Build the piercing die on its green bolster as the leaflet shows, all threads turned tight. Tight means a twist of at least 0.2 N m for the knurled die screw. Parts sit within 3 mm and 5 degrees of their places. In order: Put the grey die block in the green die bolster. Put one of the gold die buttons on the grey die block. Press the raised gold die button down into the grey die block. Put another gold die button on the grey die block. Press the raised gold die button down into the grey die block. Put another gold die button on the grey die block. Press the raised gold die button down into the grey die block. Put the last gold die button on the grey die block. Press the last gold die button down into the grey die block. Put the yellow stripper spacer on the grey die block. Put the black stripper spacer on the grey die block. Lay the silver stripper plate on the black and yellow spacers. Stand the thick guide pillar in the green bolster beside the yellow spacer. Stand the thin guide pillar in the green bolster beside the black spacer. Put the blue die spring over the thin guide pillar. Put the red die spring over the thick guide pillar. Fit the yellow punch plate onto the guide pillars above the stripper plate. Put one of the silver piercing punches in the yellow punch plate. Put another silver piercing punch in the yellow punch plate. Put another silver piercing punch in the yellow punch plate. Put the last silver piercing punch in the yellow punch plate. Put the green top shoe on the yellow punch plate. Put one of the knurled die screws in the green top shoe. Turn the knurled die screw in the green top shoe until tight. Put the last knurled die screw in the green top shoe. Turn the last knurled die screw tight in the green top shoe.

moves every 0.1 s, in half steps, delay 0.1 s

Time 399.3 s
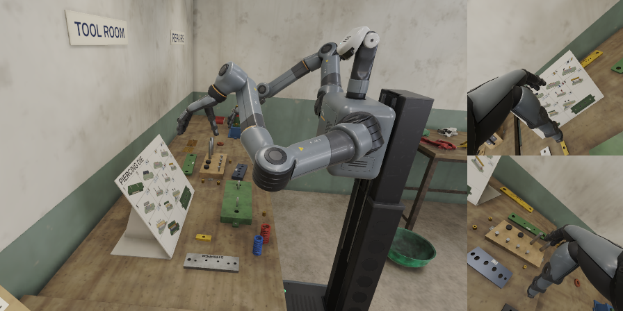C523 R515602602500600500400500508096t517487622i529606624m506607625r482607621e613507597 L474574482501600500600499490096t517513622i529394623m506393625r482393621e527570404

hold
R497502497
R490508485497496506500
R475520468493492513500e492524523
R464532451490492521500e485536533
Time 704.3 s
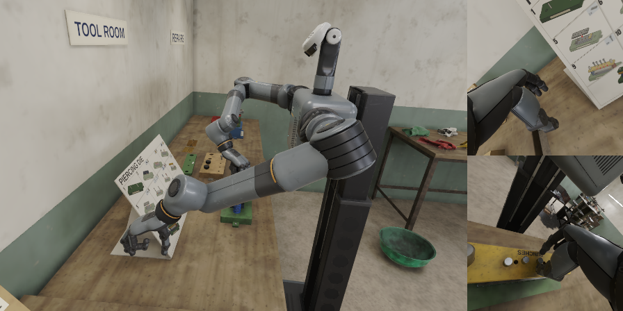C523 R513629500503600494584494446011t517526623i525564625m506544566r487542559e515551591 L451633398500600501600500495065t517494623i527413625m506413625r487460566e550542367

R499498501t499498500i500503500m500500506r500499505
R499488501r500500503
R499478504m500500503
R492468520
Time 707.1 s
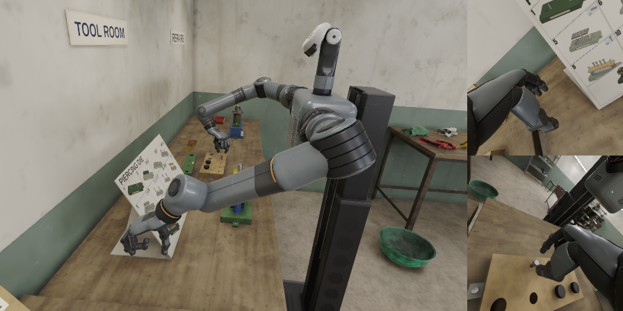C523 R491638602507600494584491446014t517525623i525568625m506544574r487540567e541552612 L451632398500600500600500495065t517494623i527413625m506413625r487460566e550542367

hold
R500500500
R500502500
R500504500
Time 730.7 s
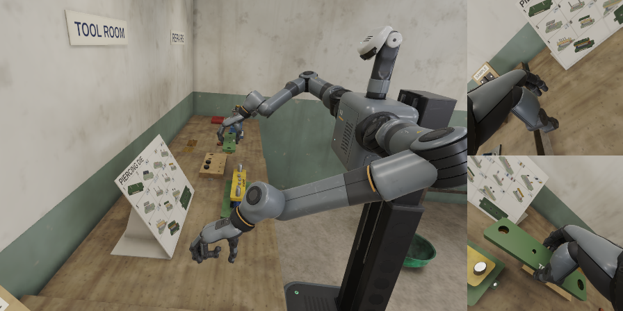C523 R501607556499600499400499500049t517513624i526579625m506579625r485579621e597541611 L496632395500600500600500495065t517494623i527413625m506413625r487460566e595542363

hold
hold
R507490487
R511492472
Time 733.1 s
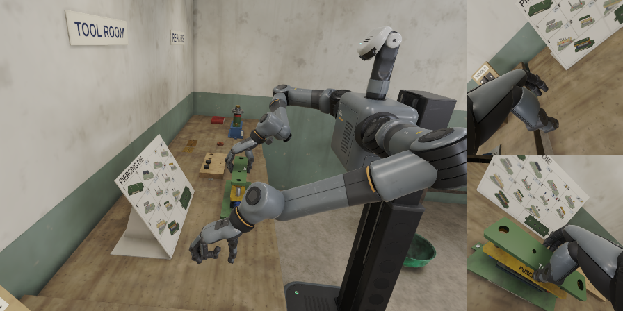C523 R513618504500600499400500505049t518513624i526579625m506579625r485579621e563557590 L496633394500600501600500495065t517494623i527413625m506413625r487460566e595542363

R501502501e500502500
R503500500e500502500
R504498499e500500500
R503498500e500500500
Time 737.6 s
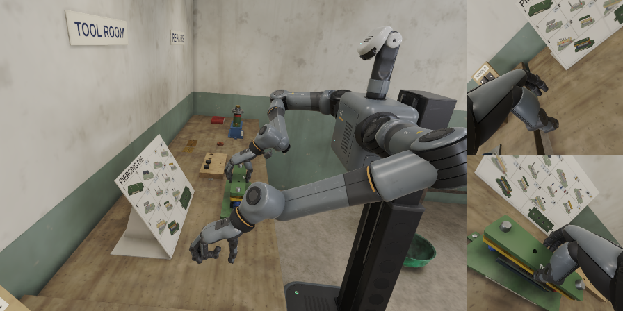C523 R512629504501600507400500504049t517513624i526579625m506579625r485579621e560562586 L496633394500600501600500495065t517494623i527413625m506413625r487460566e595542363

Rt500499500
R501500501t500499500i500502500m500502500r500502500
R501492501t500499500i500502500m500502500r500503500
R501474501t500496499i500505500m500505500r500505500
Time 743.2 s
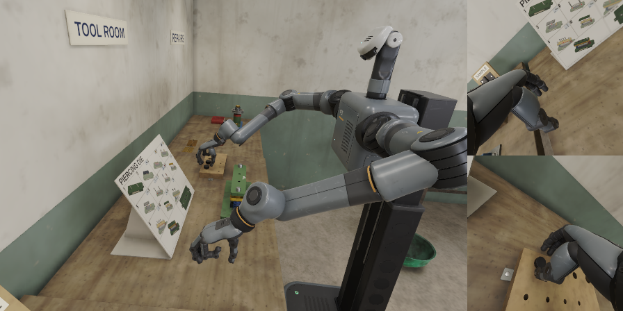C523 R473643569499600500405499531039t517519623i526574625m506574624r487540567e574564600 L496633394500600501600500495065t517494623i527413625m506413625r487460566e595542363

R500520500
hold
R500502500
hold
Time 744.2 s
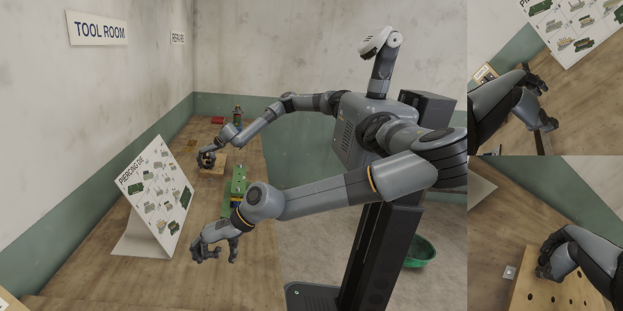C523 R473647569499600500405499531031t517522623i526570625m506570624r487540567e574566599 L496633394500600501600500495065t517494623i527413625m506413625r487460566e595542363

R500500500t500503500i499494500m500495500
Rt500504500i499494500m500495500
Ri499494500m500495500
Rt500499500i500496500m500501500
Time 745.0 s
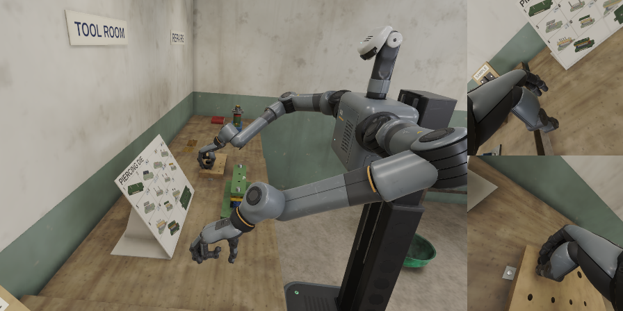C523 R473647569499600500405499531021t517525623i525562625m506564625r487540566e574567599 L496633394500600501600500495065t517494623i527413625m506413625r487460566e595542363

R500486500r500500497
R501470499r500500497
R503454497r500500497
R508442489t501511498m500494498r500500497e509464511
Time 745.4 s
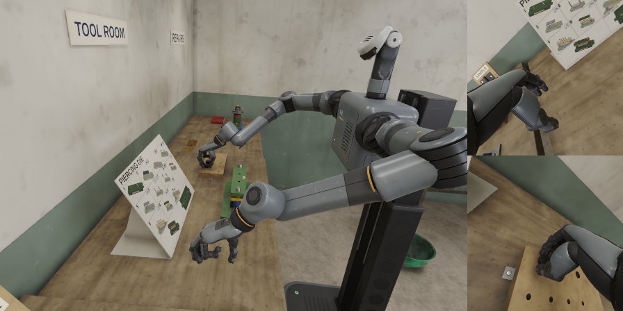C523 R473644569499600500405499531019t517526623i525561625m506563624r487540562e574565600 L496633394500600501600500495065t517494623i527413625m506413625r487460566e595542363

R519436474t501513497i499493498m500493498e509462511
R532438456t501515496m500493497r500501497e511466511
R543440438i499492498m500492497
R548442430
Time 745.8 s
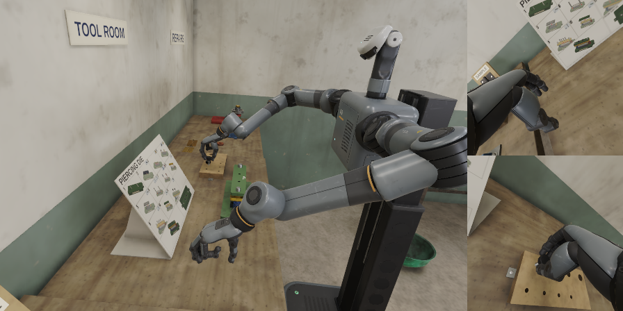C523 R477632563498600500405499531019t517527623i525561625m506563625r487540559e576558602 L496632394500600500600500495065t517494623i527413625m506413625r487460566e595542363

R551442427r500501499
R551444427
R551446424501498501500
R554460421e489486492
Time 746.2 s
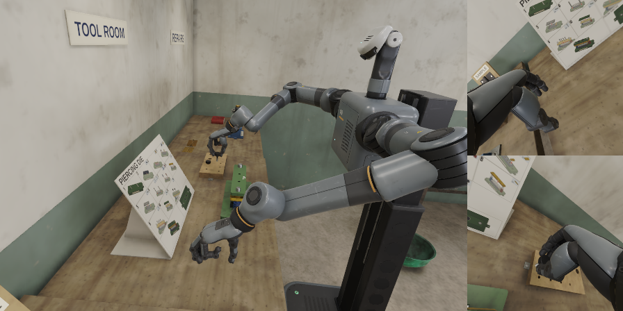C523 R488620548498600500405498531018t517527623i525560625m506563625r487542557e578554603 L496633394500600501600500495065t517494623i527413625m506413625r487460566e595542363

R557474418e480490486
R559488416
R559496413
R559502416
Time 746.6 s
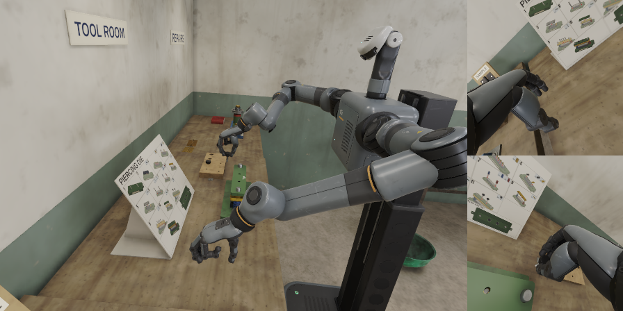C523 R500613531497600500405497530018t517527623i525559624m506563625r487542557e574552601 L496632394500600500600500495065t517494623i527413625m506413625r487460566e595542363

R554504421
R541508440e466514467
R525512463e477506478
R514512483500500500500
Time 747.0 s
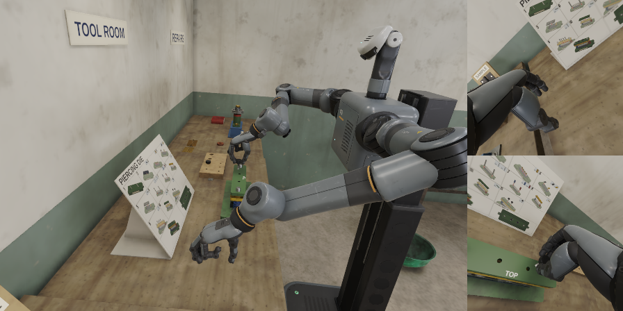C523 R512614515497600501405497530018t517527623i525559624m506563625r487542557e566556594 L496633394500600501600500495065t517494623i527413625m506413625r487460566e595542363

R506506494
hold
hold
hold
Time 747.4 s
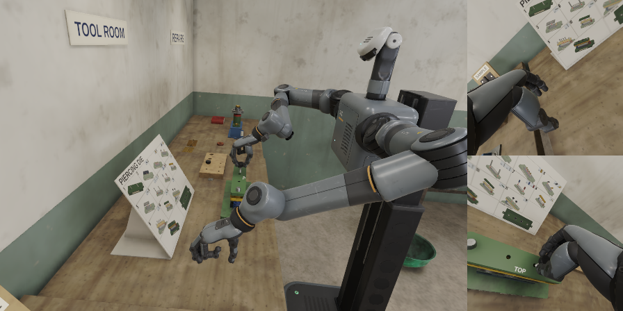C523 R514616513497600501405497530018t517527623i525559624m506563625r487542557e565557592 L496632394500600501600500495065t517494623i527413625m506413625r487460566e595542363

R500502500
R497504500
R496506499
R499506499
R500506500501500501500
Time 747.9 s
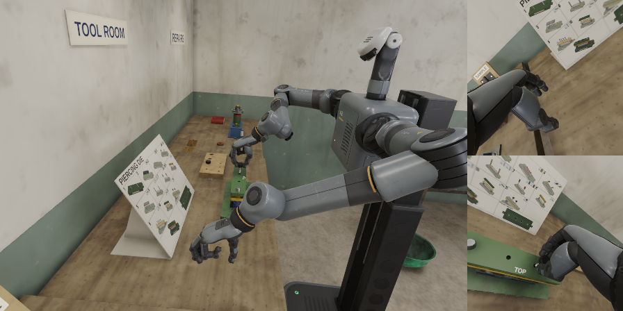C523 R513617513498600501405497530018t517527623i525559624m506563625r487542557e565557592 L496633394500600501600500495065t517494623i527413625m506413625r487460566e595542363

R500506500
R500508500i500495498m500491496r500501500
R500510500
R500510500
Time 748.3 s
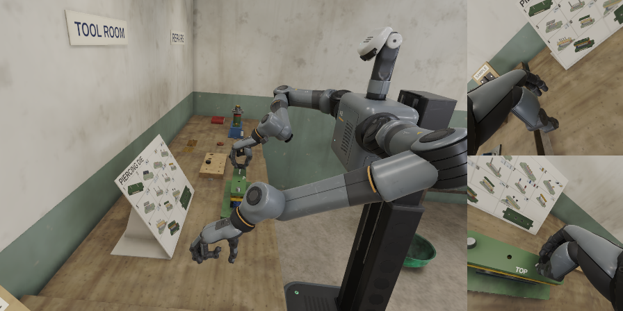C523 R513618513497600501405497530018t517527623i525559624m506563625r487542557e564558592 L496633394500600501600500495065t517494623i527413625m506413625r487460566e595542363

R500510500
R500512500
R500512500
R501510501
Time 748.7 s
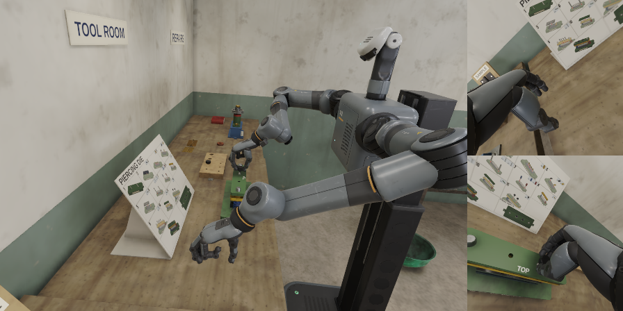C523 R513621513497600501405497530018t517527623i525559624m506563624r486543557e564559591 L496633394500600501600500495065t517494623i527413625m506413625r487460566e595542363

R501510501
R500510500
R500508500
R500506500
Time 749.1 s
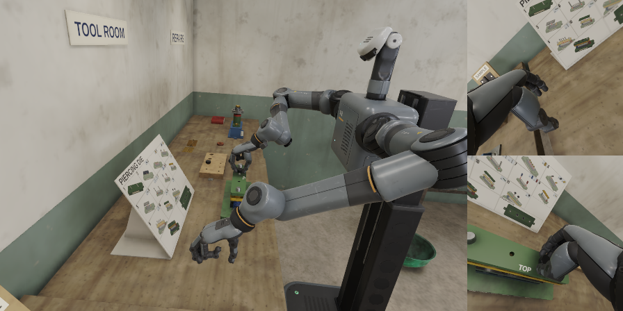C523 R513623513497600501405497530018t517527623i525559624m506563625r486543557e564561591 L496633394500600501600500495065t517494623i527413625m506413625r487460566e595542363

R501506501
R500500500
hold
R500500500
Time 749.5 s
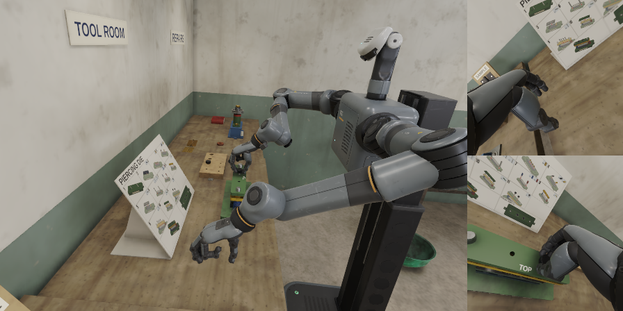C523 R513623513497600501405497530017t517527623i525559624m506563624r486543557e564561591 L496632394500600501600500495065t517494623i527413625m506413625r487460566e595542363

hold
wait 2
R501500501500494500500t501512497i500496499m500492497
R503498503500482500500t500505499i500498500m500497499
R504498501501450499500t500499500i500501500m500501500
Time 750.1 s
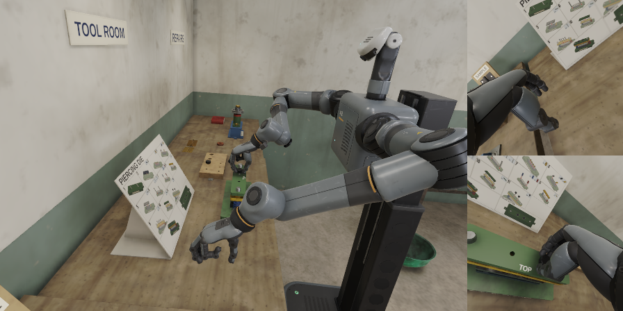C523 R513623513497600501404497529018t517527623i525559624m506563624r486543557e564561592 L496633394500600501600500495065t517494623i527413625m506413625r487460566e595542363

R504500501501414499500m500501500
R504500504501396499500t499498500i500501500m500502500e559456551 Le500502500
R504498504501396499500t499498500i500502500m500502500
R503498503500402497500t499497500i500502500m500503500
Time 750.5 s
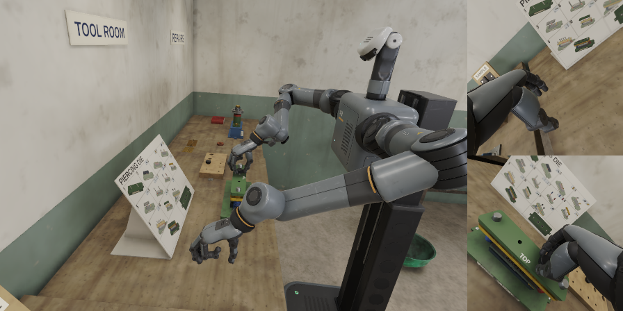C523 R513623513497600502403498475022t518525623i525562625m506565625r486543557e573555600 L496632394500600501600500495065t517494623i527413625m506413625r487460566e595542363

R503498500500410497500i500501499e511440503
R501498501501420499500t499500500
R500496503500430500500t500502500
R500498503501438499500t500502500i500501500m500501500r500500501
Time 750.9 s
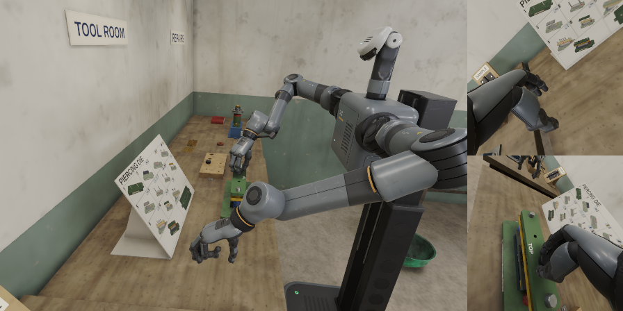C523 R514623513498600502439500421027t517523623i525564624m506568625r486543557e577543602 L496632394500600501600500495065t517494623i527413625m506413625r487460566e595542363

R499498501501438499500i500501500
R500500500501432499500e479536490
R503500500500422497500e476572493
R504500501501414496500
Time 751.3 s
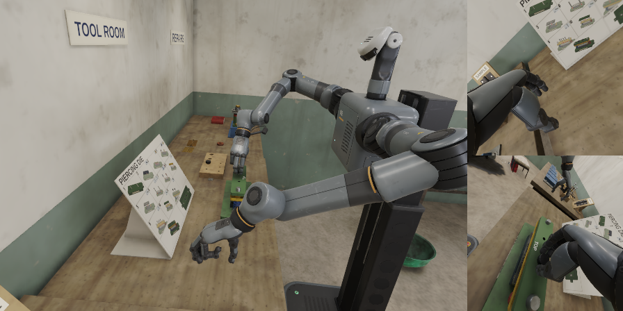C523 R514623513497600502482501402026t517525623i525565624m506569625r486543558e572541598 L496633394500600501600500495065t517494623i527413625m506413625r487460566e595542363

R501498501503404497500i500502500r500499501
R500500500503396497500i500503500r500498504
R500500500503392497500t500499500i500503500r500499505e439530430
R500502503504392499500r500499505
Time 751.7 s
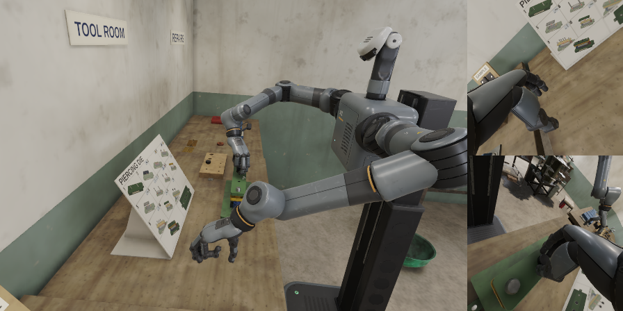C523 R514623514497600501548502413027t517525623i525567624m506569625r487542559e563553591 L496632395500600500600500495065t517494623i527413625m506413625r487460566e595542363

R497500503504394499500r500499504e448502422
R499500504504410499500
R499498501504450499500e478492462
Rr500500502
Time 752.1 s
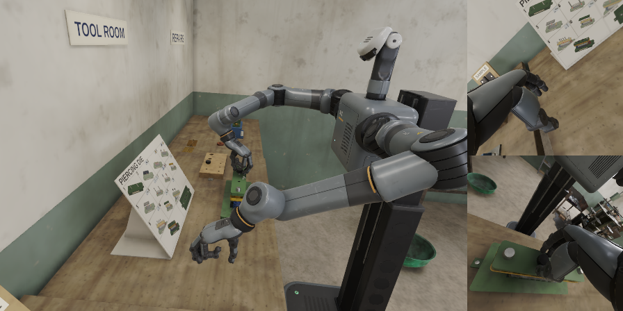C523 R514623514497600500595503469028t517524623i526569624m506569625r487540565e553555575 L496633394500600501600500495065t517494623i527413625m506413625r487460566e595542363

hold
Rm500501500
hold
Rt500501501m500498500
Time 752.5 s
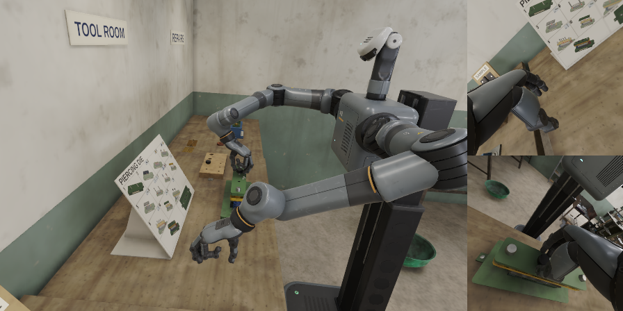C523 R514623514497600501597503475028t517524623i526569624m506569625r487540566e552554574 L496633394500600501600500495065t517494623i527413625m506413625r487460566e595542363

R500500500t500504501i500497501m500495500
R500500503500504500500t500504500
R500500503500506500500t500502499i500501500m500499499
R501500501500510500500t500503500i500498500m500499500
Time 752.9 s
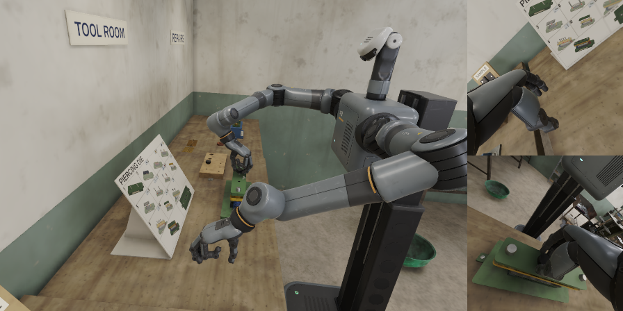C523 R513623514497600501597503474024t517526624i525567625m506566625r487540566e552554574 L496633394500600501600500495065t517494623i527413625m506413625r487460566e595542363

R501500501499540501500t500501500
R503500500497580503500t500506499i500495499m500496499r500500499e534492560
R503500500497602503500t501512497i499493498m500494498r500500497
R503500500499608501500t501511497e556480574
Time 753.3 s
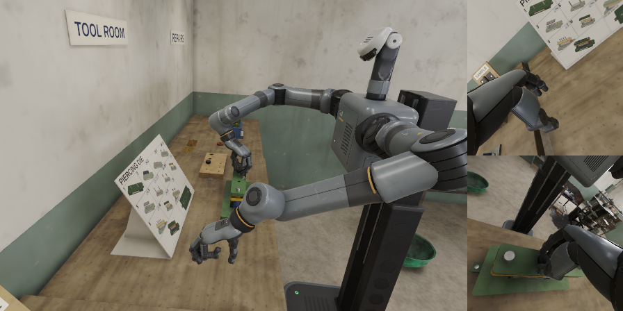C523 R513623514497600502589503454023t517527624i525566625m506566625r487540566e556554580 L496633394500600501600500495065t517494623i527413625m506413625r487460566e595542363

R503500500496608501500t502509498r500500497
R501500499496606501500t502507498i500496499r500500497e559466560
R501500499497596503500t502506499m500496499
R500500500497584503500t502506499i500497500r500500497e541452529
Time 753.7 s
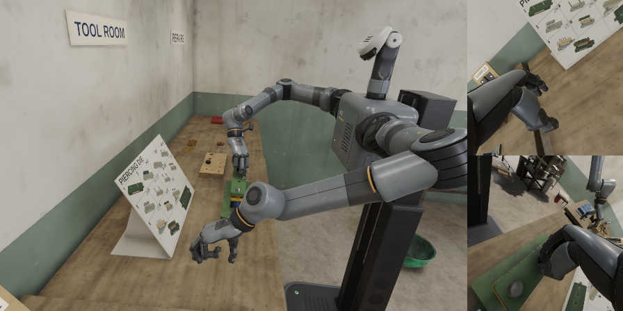C523 R514623514497600502531503405020t516528623i525564624m506565625r487540563e567548595 L496633394500600501600500495065t517494623i527413625m506413625r487460566e595542363

R500500500497576503500r500500497
R500500500499570501500t502505499r500501498
R500500500499562501500t501503499i500497499m500497499e519478510
R501500499497560503500r500501501
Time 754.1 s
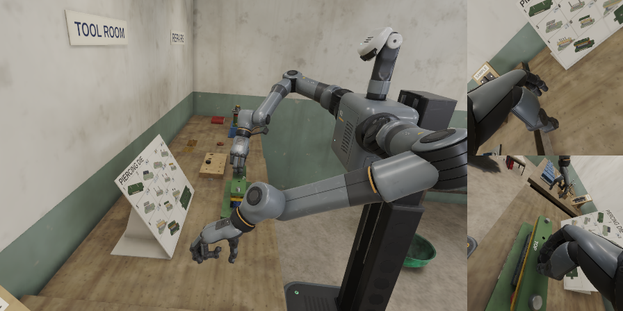C523 R514623514498600503465502406020t517528624i525565625m506565625r487541559e574540599 L496633394500600501600500495065t517494623i527413625m506413625r487460566e595542363

R501500499497562503500t501502499i500498499m500498499r500500502
R501500499499574501500r500500503
R500500497497586503500t501505500m500497499
R499500499499596504500t501508499i500496499m500494498r500500499e479550490
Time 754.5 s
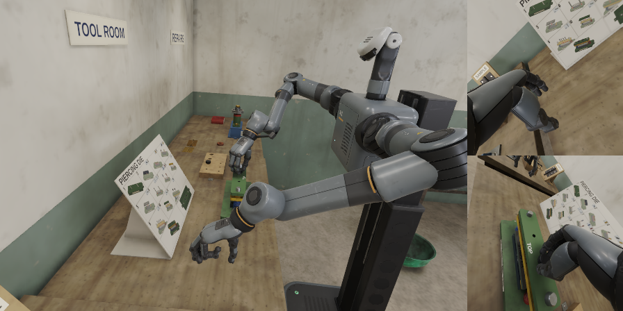C523 R514623513499600502426500433021t517527623i525565625m506566625r487541561e577545602 L496633394500600501600500495065t517494623i527413625m506413625r487460566e595542363

R497500500499604504500t501512497i499494498m500492497
R496500499499608504500t501510498i500494499m500493498r500500497e443538453
R496498499499608504500t501507498i500496499m500495498r500501497
R496498501500606503500t501505499i500497500e432534426
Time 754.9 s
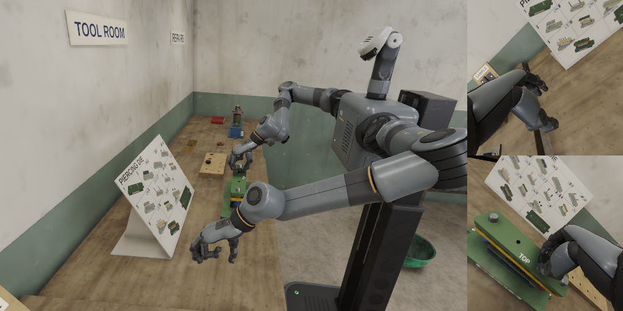C523 R514623513498600501400499491020t517529623i525564624m506565625r487541560e569554597 L496632394500600501600500495065t517494623i527413625m506413625r487460566e595542363

R497500503500602503500t501504499i500499500m500497499
R499498501501568501500t501504499r500500501
R500498500501528501500t500503499m500498499r500499503
Ri500500499
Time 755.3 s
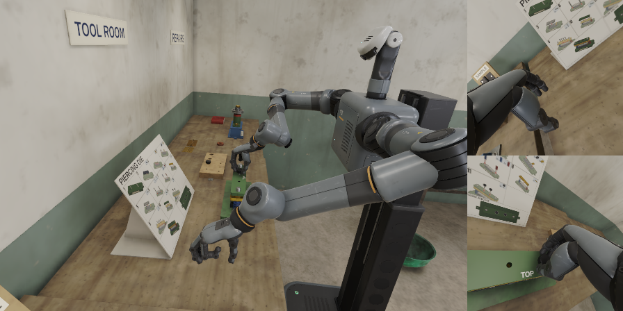C523 R513623513498600501423498563021t517527624i525564625m506565625r487542558e558561584 L496633394500600501600500495065t517494623i527413625m506413625r487460566e595542363

Rt501502500r500499503
Ri500501500m500498499
R500498500500494500500t500501500i500500501m500499500r500500499
R501498499501486499500t499500500m500501501
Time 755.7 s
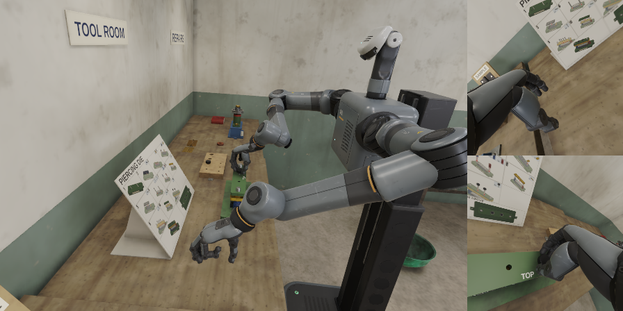C523 R513623513497600501424497565022t517526624i525564624m506565625r487541561e558562583 L496633394500600501600500495065t517494623i527413625m506413625r487460566e595542363

R501498499501454499500t499499500i500501500m500502500e519476529
R501498499501420499500t500498500i500502500m500502500
R504500501501404499500t500497500i500503500m500503500
R504500501501400499500m500503500e562464565
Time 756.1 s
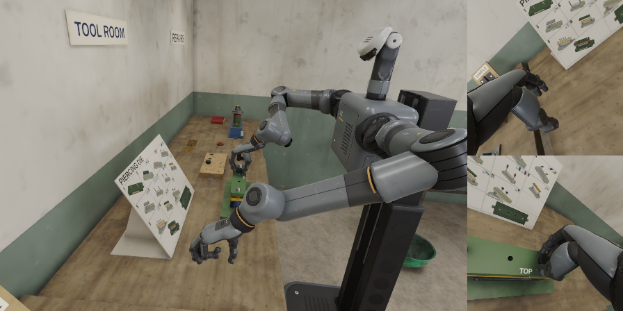C523 R513623513498600502407497537024t517525624i525565625m506567625r487541560e562558589 L496633394500600501600500495065t517494623i527413625m506413625r487460566e595543363

R504500501501398499500t500499500i500503500r500500503
R503498500501398499500r500499505
R503500500500402497500r500499505e541456529
R501500501500406497500r500499504
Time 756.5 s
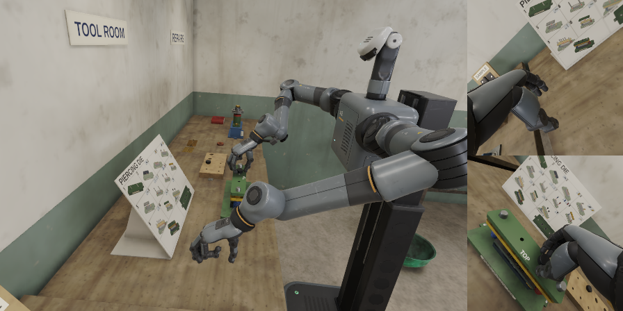C523 R514623513497600502406498465029t517523624i525569625m506570625r487541562e574551601 L496632395500600501600500495065t517494623i527413625m506413625r487460566e595542363

R501500501500418497500r500500502
R499500501499434499500e490440482
R499498501500444500500t500501500r500500501
R499498501501446501500
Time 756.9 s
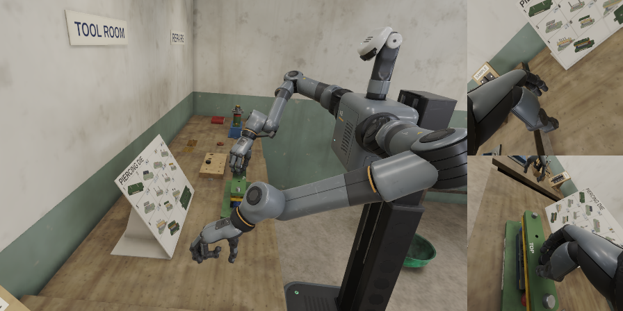C523 R514623513498600501443500418030t517523624i526569625m506570625r487540566e576539600 L496632395500600500600500495065t517494623i527413625m506413625r487460566e595542363

R501500501501444499500e483502486
R501500501501440499500e486546500
R503500500501438499500e482568502
R500500503501426499500
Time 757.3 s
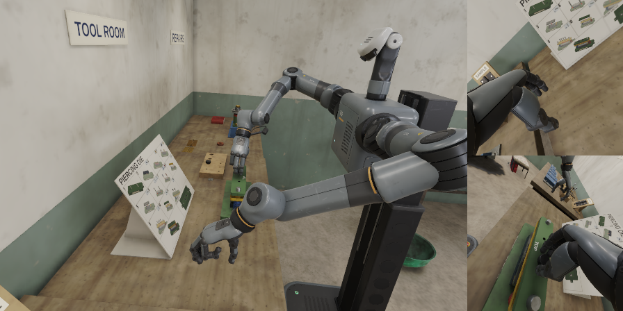C523 R514623513496600502481501402029t517524624i526569625m506570625r487540567e572539597 L496633394500600501600500495065t517494623i527413625m506413625r487460566e596543363

R500500503503410497500
R500500500503402497500e444538449
R500500500503400497500
R499500501504398499500e447520432
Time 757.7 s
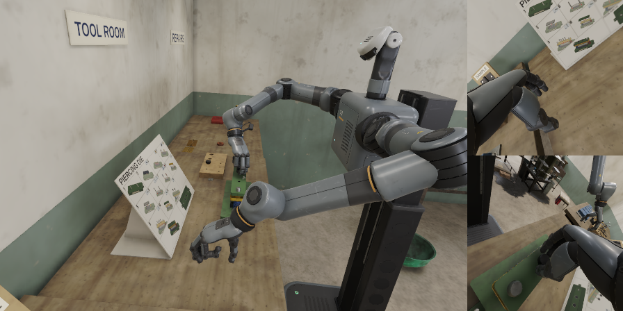C523 R514623514497600501541502409029t517524624i526569625m506570625r487540567e564550592 L496633395500600500600500495065t517494623i527413625m506413625r487460566e595542363

R499500504503400500500
R499500504503430500500
R499500501503468500500
hold
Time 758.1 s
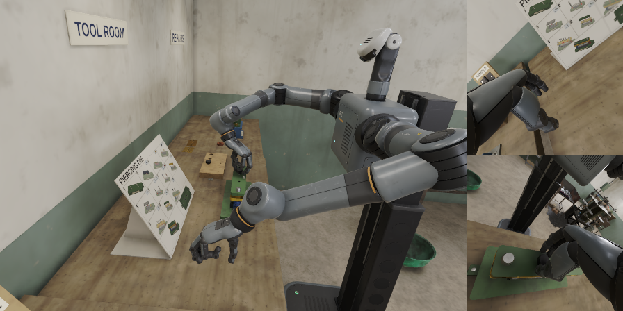C523 R514623514497600499587502450029t517524624i526569625m506570625r487540567e555554579 L496633394500600501600500495065t517494623i527413625m506413625r487460566e596543363

hold
hold
hold
R500500500500502500500t500504500i500496500m500495500
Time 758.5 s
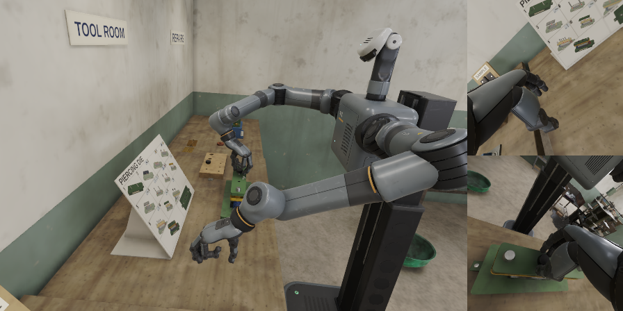C523 R514623514497600500590503457029t517524624i526569625m506570625r487540567e554554578 L496632394500600501600500495065t517494623i527413625m506413625r487460566e596543363

R501500501500504500500t500505499i500497499m500497499e500492503
R500500503500508500500t500502500i500497500
R501500501500514500500t500503499i500498499m500498499
R503500500500548500500t501509498i500495499m500495499r500501498
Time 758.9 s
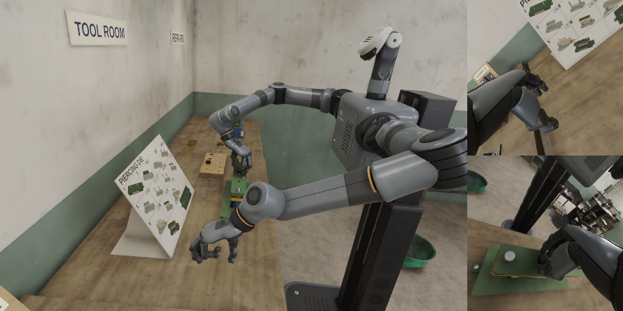C523 R513623515497600500589503454023t517527624i525566624m506567624r487540567e555553579 L496632394500600501600500495065t517494623i527413625m506413625r487460566e595542363

R501500499499584501500t501513496i499493498m500493498r500500497e541488559
R503500500496602501500t502514496
R503500500496606501500t502514496m500494498r500500497e562470568
R501500499496606501500i500494499r500500497
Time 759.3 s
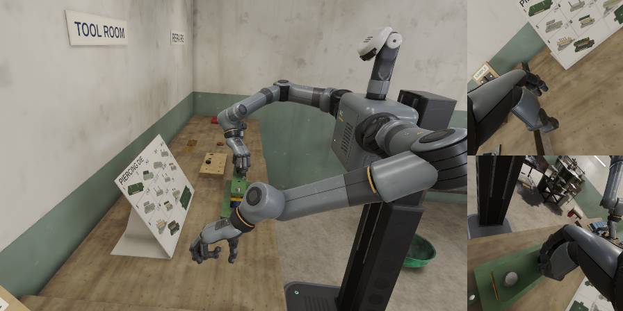C523 R514623514497600501545502411019t516529623i525564624m506565624r487540564e562551589 L496633394500600501600500495065t517494623i527413625m506413625r487460566e595542363

R501500499497602500500r500500497e553454543
R501500499497584500500r500500497e539446523
R500500500497568503500
R500500500497558503500t502512497r500501497
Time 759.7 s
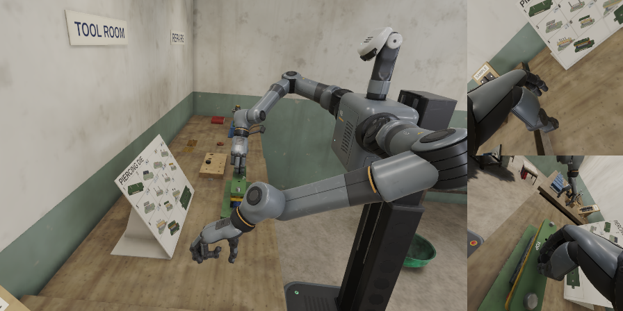C523 R514623514498600501479500402019t516529623i525564625m506565624r487540560e572541598 L496633394500600501600500495065t517494623i527413625m506413625r487460566e595542363

R500500500499554501500
R501500499497556500500t502511498m500494498r500501498
R500500497497560500500t501510498i500494498m500495498
R500500497499562501500t502509498i500495498r500501499
